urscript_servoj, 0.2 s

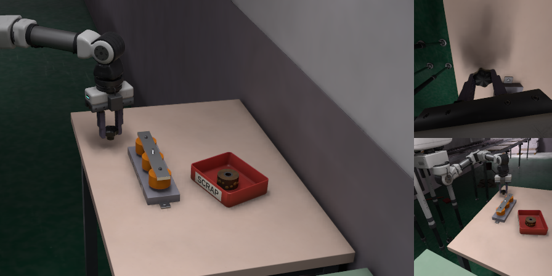R joints -77 103 83 115 75 90 -140, 656 134 47, 1 0 -100, 98 20 1, 33. Torso joints 541. Camera 330 -1386 882, 32 82 -48, 94 -33 5
servoj([-1.3488, 1.8059, 1.4521, 2.0101, 1.3145, 1.5633, -2.4477])
rq_move(178)
set_torso([0.541])

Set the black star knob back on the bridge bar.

servoj([-1.3143, 1.8742, 1.3743, 1.9603, 1.2232, 1.6181, -2.4663])
rq_move(255)
